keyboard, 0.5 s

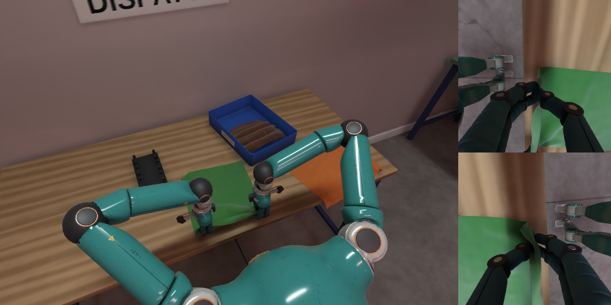R 122 927 573, 1 100 0, 37 0 -93, 0, tips 0 -6 147, 12 7 147, -12 6 149. L -78 891 484, -1 100 2, -37 -3 93, 0, tips 0 6 145, 12 -2 146, -12 -2 146. Base. Camera 977, 1 72 69, 100 -1 0

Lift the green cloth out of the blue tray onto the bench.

R> d7 f13 s17 L> d11 f26 s26 k1
